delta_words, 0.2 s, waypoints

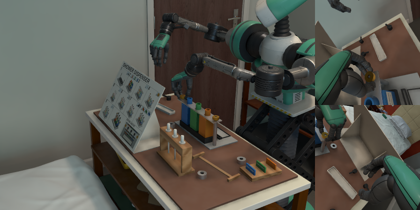R 15 572 1827, 0 100 0, -54 0 -84, 37, tips 15 21 124, 24 73 125, 6 73 125, -10 40 67, -21 39 60. L 107 663 1624, 0 100 0, 70 0 -72, 22, tips 15 -27 124, 24 -64 126, 6 -64 125, -10 -40 66, -22 -39 60. Base. Camera 1627, 0 40 92, 100 1 0

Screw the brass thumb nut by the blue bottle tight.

R right 0 close 1t500500500i500500499m500499500r499500500l499500500 L right 1 cw 7 close 19t503468488i497518494m499514493r500500497l501500497 B500500500
